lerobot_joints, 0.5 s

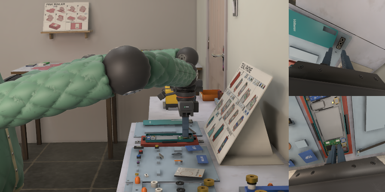R joints 107 -10 -101 79 -71 80 -106, 659 379 853, -1 -1 -100, -20 98 0, 6. L joints 128 83 -119 108 98 -94 -43, 640 605 887, 2 -4 -100, 92 38 0, 28. Torso joints 449. Camera 857 -1072 1269, -23 96 -19, 97 23 -3
{"right_j1.pos": 106.9, "right_j2.pos": -9.7, "right_j3.pos": -101.2, "right_j4.pos": 78.9, "right_j5.pos": -70.7, "right_j6.pos": 79.8, "right_j7.pos": -106.5, "right_grip.pos": 5, "left_j1.pos": 127.5, "left_j2.pos": 82.8, "left_j3.pos": -119.2, "left_j4.pos": 107.6, "left_j5.pos": 98.0, "left_j6.pos": -94.3, "left_j7.pos": -43.4, "left_grip.pos": 26, "t1.pos": 448.9}

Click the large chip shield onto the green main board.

{"right_j1.pos": 104.2, "right_j2.pos": -3.3, "right_j3.pos": -98.5, "right_j4.pos": 80.3, "right_j5.pos": -59.3, "right_j6.pos": 88.5, "right_j7.pos": -111.6, "right_grip.pos": 25, "left_j1.pos": 127.7, "left_j2.pos": 82.9, "left_j3.pos": -119.1, "left_j4.pos": 107.7, "left_j5.pos": 98.0, "left_j6.pos": -94.5, "left_j7.pos": -43.3, "left_grip.pos": 26, "t1.pos": 448.4}
